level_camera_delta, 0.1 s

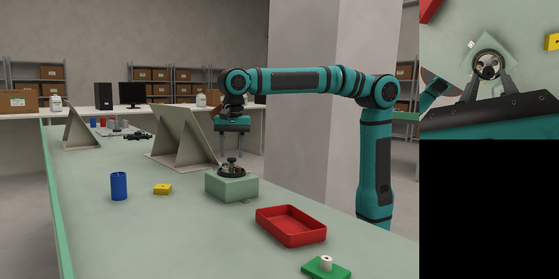R 71 211 941, 0 100 0, -99 0 11, 45. Camera 1248, 0 17 98, 100 0 0

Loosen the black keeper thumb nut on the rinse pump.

R500512498500503500500
